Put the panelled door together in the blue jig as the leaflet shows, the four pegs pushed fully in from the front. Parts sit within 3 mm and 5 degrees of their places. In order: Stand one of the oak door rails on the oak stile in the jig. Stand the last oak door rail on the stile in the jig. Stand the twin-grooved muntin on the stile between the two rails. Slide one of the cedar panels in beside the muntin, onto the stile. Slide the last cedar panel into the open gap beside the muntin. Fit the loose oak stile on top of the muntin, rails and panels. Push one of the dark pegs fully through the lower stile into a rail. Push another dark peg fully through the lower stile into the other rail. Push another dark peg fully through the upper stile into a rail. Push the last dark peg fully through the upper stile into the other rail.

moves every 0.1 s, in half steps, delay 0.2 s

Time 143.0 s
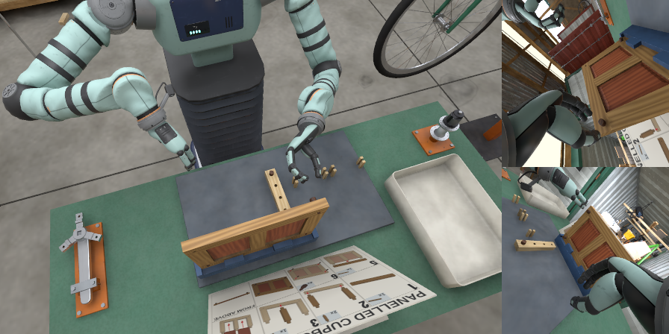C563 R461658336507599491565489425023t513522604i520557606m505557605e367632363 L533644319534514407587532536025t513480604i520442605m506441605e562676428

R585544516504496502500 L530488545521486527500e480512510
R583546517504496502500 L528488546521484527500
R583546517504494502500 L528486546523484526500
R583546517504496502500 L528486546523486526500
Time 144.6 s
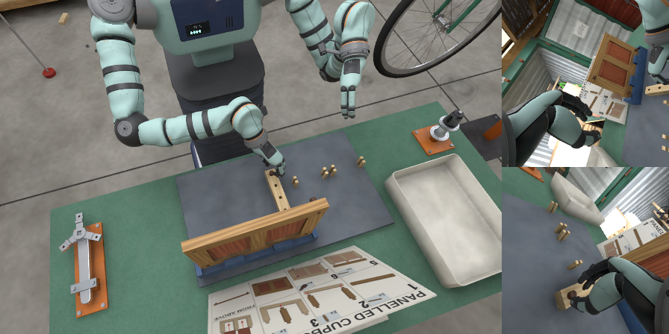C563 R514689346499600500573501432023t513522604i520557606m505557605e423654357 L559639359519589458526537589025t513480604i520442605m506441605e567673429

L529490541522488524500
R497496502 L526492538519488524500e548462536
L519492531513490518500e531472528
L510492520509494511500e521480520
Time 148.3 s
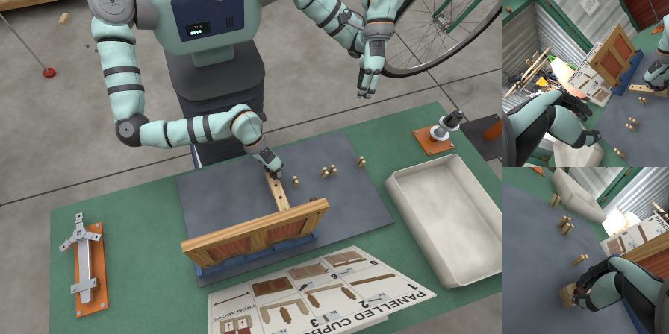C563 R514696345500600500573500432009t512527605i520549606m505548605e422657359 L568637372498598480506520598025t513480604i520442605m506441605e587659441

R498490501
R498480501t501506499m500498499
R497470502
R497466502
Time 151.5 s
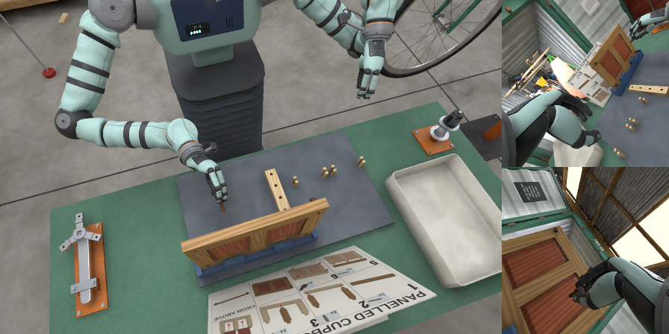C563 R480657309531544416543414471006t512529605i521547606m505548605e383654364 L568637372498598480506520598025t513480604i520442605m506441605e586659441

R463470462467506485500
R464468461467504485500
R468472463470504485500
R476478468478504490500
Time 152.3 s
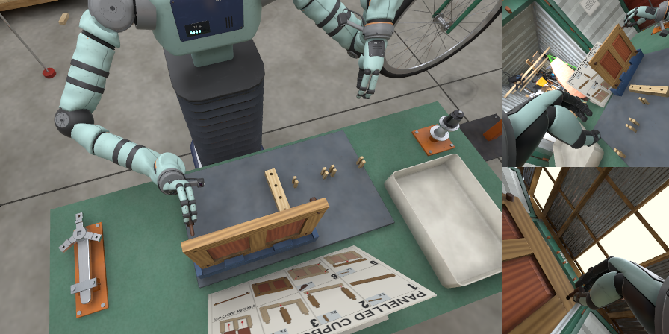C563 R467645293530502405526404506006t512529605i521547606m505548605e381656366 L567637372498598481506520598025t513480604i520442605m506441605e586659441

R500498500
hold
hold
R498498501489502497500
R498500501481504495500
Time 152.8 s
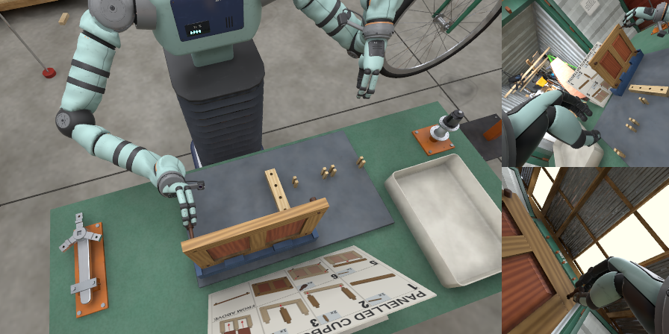C563 R467645291530502405525403506006t512529605i521547606m505548605e382655365 L568637373498598480506520598025t513480604i520442605m506441605e586659441

R499500498484504496500
R501498497492502498500
R501498495497502499500
R501496495
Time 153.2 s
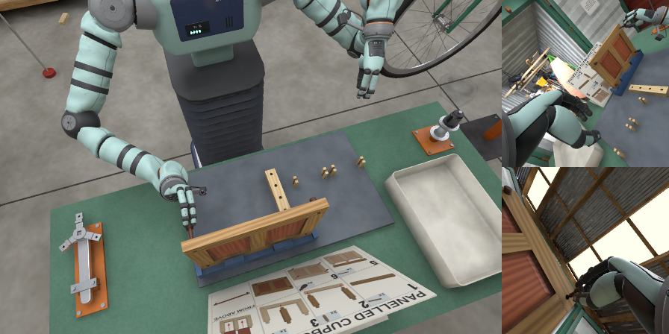C563 R467645291528492404523404515006t512529605i521547606m505548605e386658365 L568637372498598481506520598025t513480604i520442605m506441605e586659441

hold
hold
hold
R497498507
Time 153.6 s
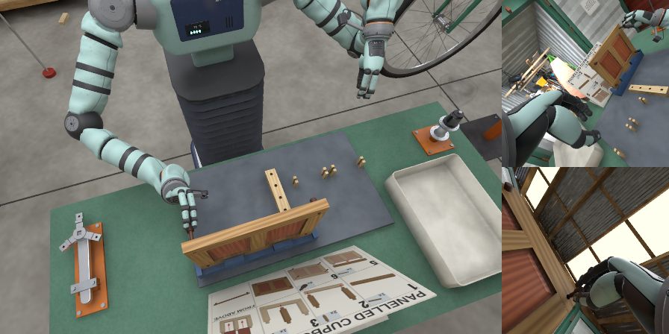C563 R468645290527490404523404516006t512529605i521547606m505548605e387658364 L568637372498598480506520598025t513480604i520442605m506441605e586659441

R495498510
hold
R498496504
hold
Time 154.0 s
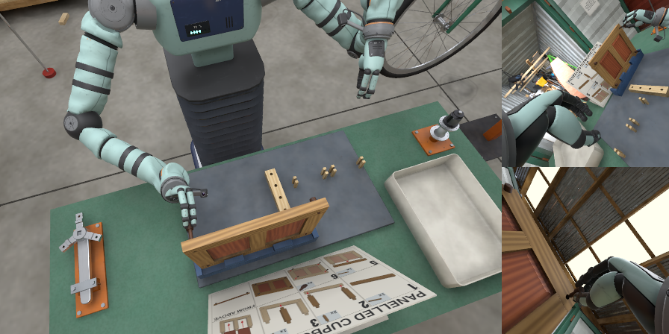C563 R467645291527490404523404516006t512529605i521547606m505548605e386658365 L568637372498598481506520598025t513480604i520442605m506441605e586659441

hold
R500496500508498502500e491488494
R501496497515494505500
R501496495512496504500
R501494495
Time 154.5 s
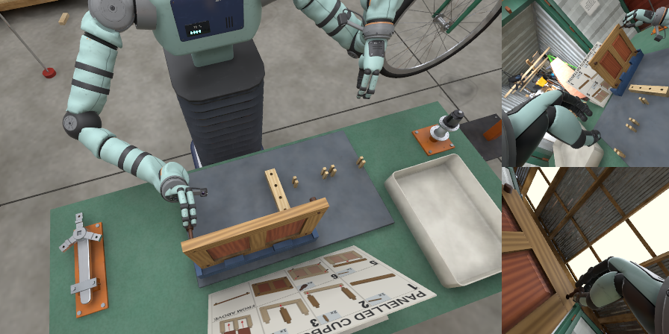C563 R468645291527491404523404515006t512529605i521547606m505548605e385657364 L568637372498598481506520598025t513480604i520442605m506441605e586659441

R500496496500500500500
hold
hold
hold
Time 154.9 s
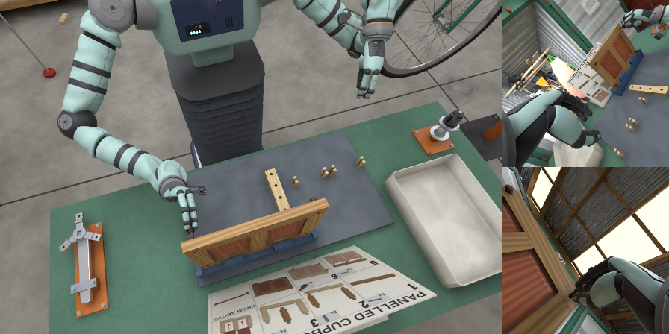C563 R468645289530499404525404509006t512529605i521547606m505548605e384655363 L567637372498598480506520598025t513480604i520442605m506441605e586659441

R501496497
R501496490
R502498487
R503498486503500501500
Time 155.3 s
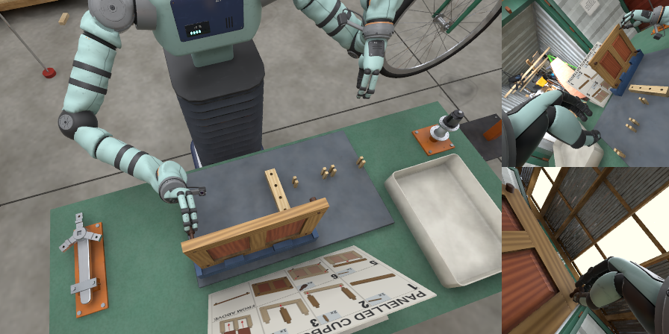C563 R468645289530498404525404509006t512529605i521547606m505548605e385655363 L567637372498598480506520598025t513480604i520442605m506441605e586659441

R503496486
R501496490
R500498496
hold
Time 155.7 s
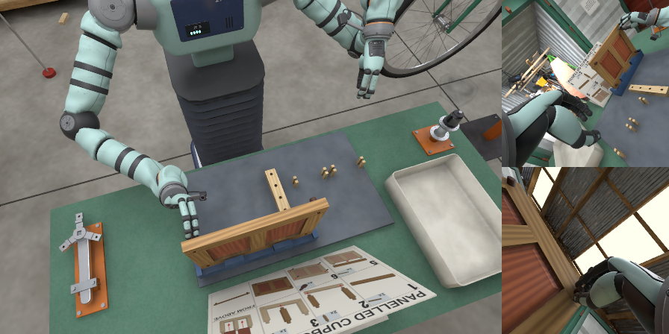C563 R469645285530500404525404508006t512529605i521547606m505548605e387654362 L568637372498598481506520598025t513480604i520442605m506441605e586659441

Ri499493497m500499499
R498496501
Rt502506498i499495498
Rt501502499i499499500m500499500
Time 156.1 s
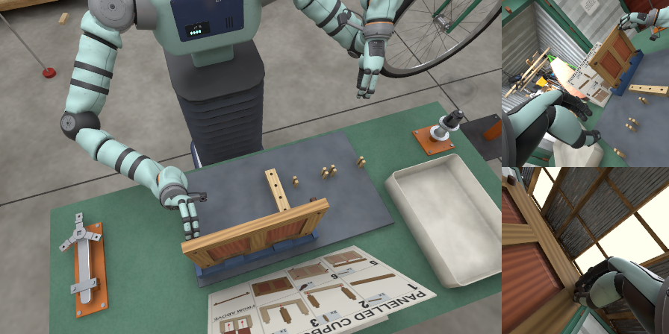C563 R469645284530500404526404508006t512529605i521547606m505548605e387654362 L568637373498598480506520598025t513480604i520442605m506441605e587659441

Rt500499500i499501500m500500501
Rt500499500i499502500m500501500
Rt500498500i499502500m500502500
Rt500498500i500503500m500503500
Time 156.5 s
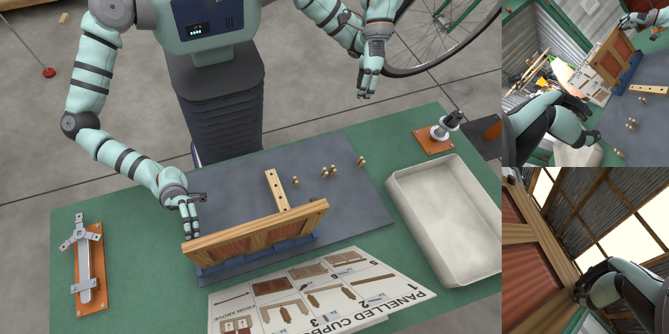C563 R469645284530500404526404508008t512528605i521548606m505548605e387654362 L568637372498598481506520598025t513480604i520442605m506441605e586659441

Rt500495500i500507500m500507500
Rt501492500i500510499m500509500
Rt501494500i500507499m500507500
hold
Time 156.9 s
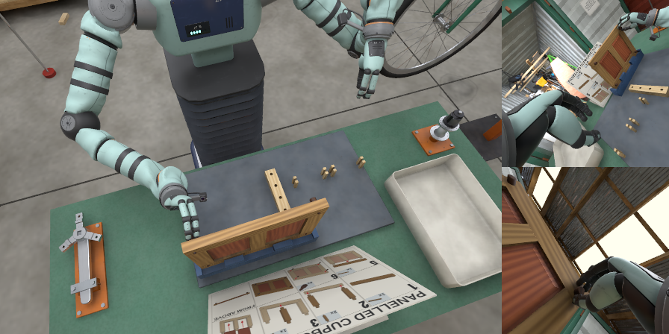C563 R469645284530500404526404508016t512524605i520553606m505553605e387654362 L568637372498598481506520598025t513480604i520442605m506441605e586659441

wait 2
R498496504
R497496511
R494498520
R489498532t500501500m501500500
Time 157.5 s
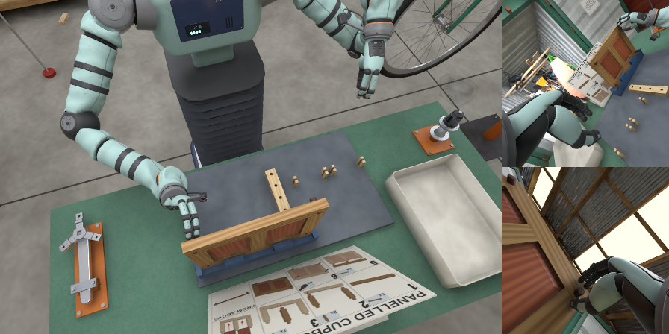C563 R469645284530500404526404508026t512520605i520559605m505558605e387654362 L568637372498598481506520598025t513480604i520442605m506441605e586659441

R485494544t500498500i500503500m501503500
R481488556t500492500i500508500m500509500
R480482564t500486500i500513500m500514500e461498521
R477474570t500483500i500517500m500517500e460492522
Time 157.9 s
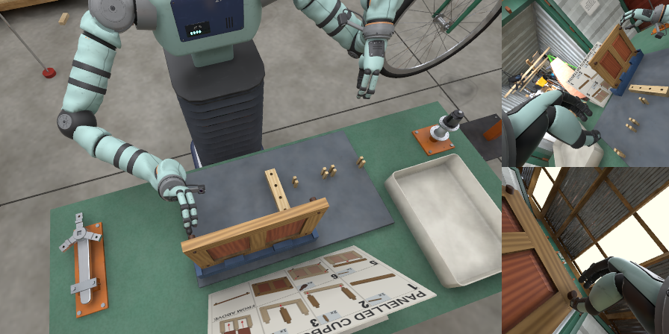C563 R467645291529500404526404508027t512520605i520559605m505559605e383656365 L568637372498598481506520598025t513480604i520442605m506441605e587659441

R477468573t500482500i499516500m500517500e457494526
R477466573i500512500e462494526
R478470567e465494524
R483476553i500502500e475496517
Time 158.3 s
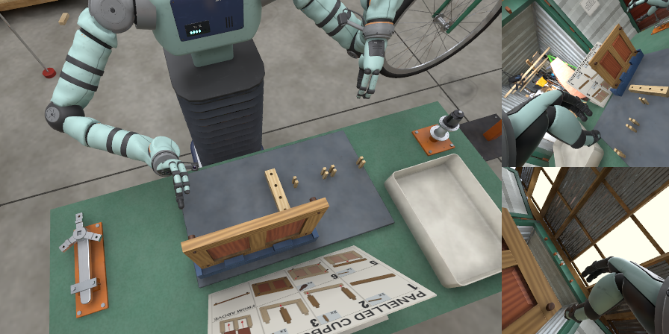C563 R463640306530500404526404508062t512503605i520577605m506577605e373655370 L567637372498598480506520598025t513480604i520442605m506441605e586659441

R490484534e485498509
R494490518
hold
hold
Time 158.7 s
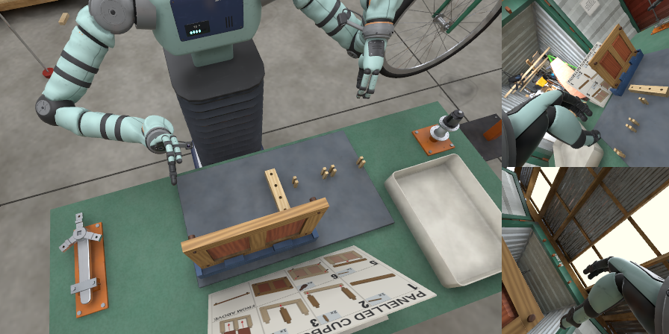C563 R459635317530500404526404508075t512495605i520583605m505583605e367654374 L567637373498598480506520598025t513480604i520442605m506441605e586659441

hold
hold
hold
hold
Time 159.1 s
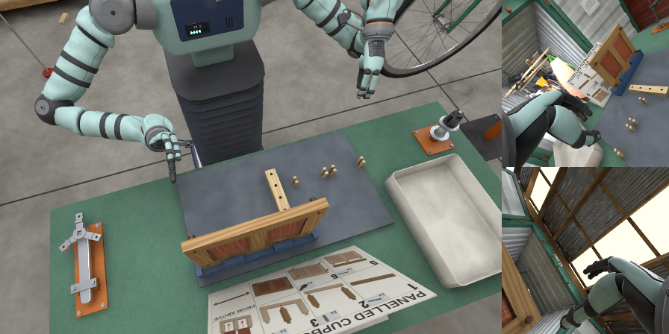C563 R459635318530500404526404508075t512495605i520583605m505583605e367653375 L567637372498598481506520598025t513480604i520442605m506441605e586659441

hold
hold
hold
hold
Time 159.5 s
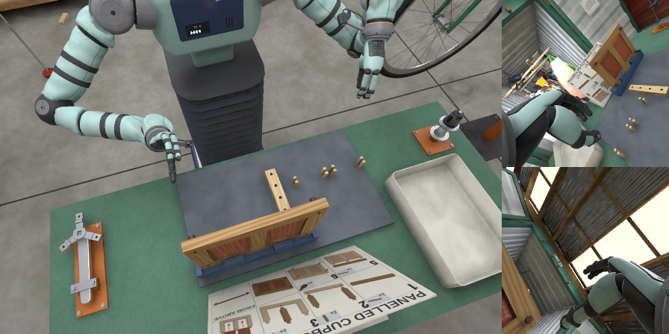C563 R459635318530500404526404508075t512495605i520583605m505583605e367654375 L567637372498598481506520598025t513480604i520442605m506441605e586659441

done
